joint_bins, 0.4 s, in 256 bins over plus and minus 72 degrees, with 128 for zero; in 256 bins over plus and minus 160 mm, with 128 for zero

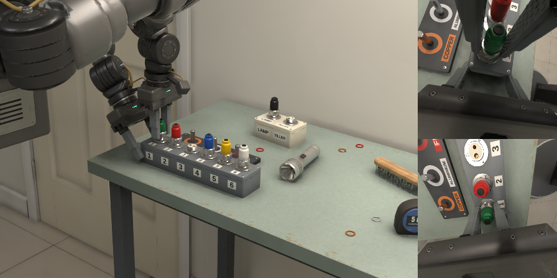R joints 99 -9 -125 76 -56 17 -104, 538 13 73, 0 0 -100, -98 -19 0, 27. L joints 67 28 -90 93 -44 -5 63, 527 41 20, 8 -61 -79, -99 -14 0, 70. Torso joints 743. Base. Camera -449 -1148 723, 64 65 -40, 71 -70 1

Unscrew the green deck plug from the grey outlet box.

125 130 135 126 120 124 139 87 128 128 128 128 128 128 128 138 127 128 128 128
